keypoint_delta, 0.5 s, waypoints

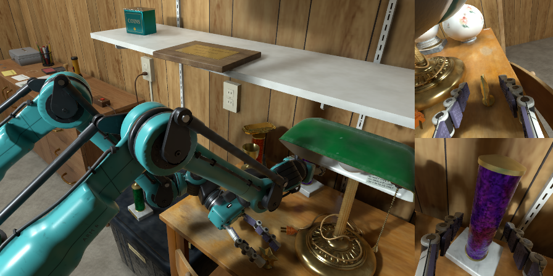R 326 563 834, 51 37 77, 83 0 -55, 73. L 141 612 527, 68 36 -64, -68 0 -73, 54. Camera 658, 0 49 87, 100 0 0

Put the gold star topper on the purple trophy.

R501501501534499479467499523 L502501500526500527471500468
